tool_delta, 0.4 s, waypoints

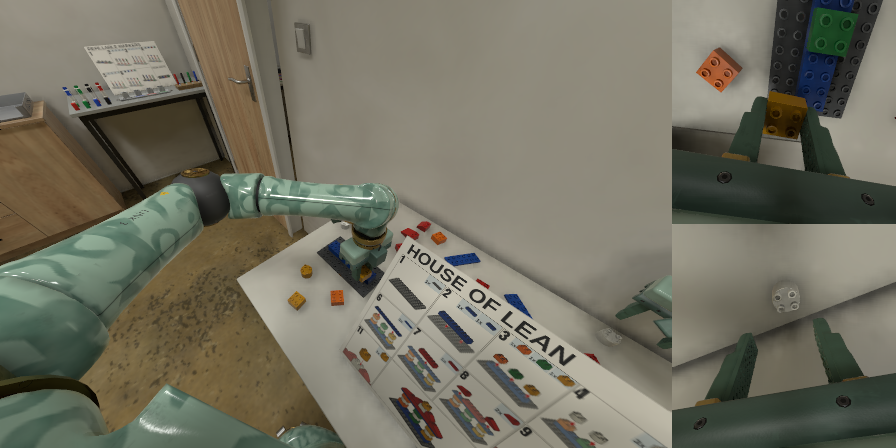R 601 452 162, 22 97 12, -50 1 87, 52. L 64 468 302, -1 100 0, 80 1 60, 31. Base. Camera 1302, 0 71 70, 100 0 0

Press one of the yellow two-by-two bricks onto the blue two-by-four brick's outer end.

R500500500 L505528512500500490470
